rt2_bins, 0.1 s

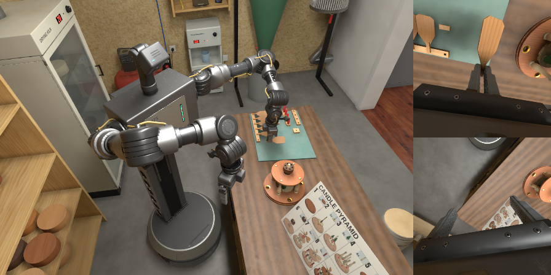R 520 -44 421, 0 0 -100, -26 97 0, 110. L 355 482 150, 0 -1 -100, 70 -71 0, 9. Base. Camera 867 -446 1219, -53 47 -71, 72 69 -8

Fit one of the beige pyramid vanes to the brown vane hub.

0 128 128 128 128 128 128 0 142 119 137 128 128 116 255 128 128 128
